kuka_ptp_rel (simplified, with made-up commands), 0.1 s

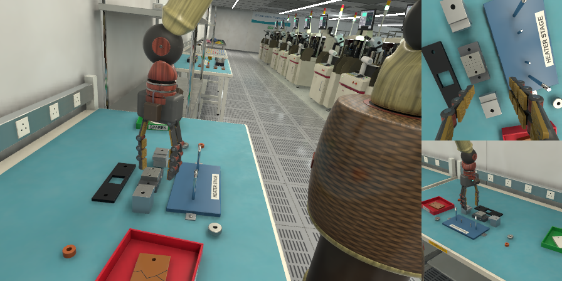R joints -27 29 39 82 1 29 -70, 547 264 935, 0 1 -100, -99 -10 0, 68. Torso joints 388. Camera 228 767 1257, 33 -86 -38, -91 -39 11

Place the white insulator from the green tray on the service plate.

PTP_REL {A1 2.29, A2 0.53, A3 -0.31, A4 -0.59, A5 -0.23, A6 0.54, A7 -0.71}
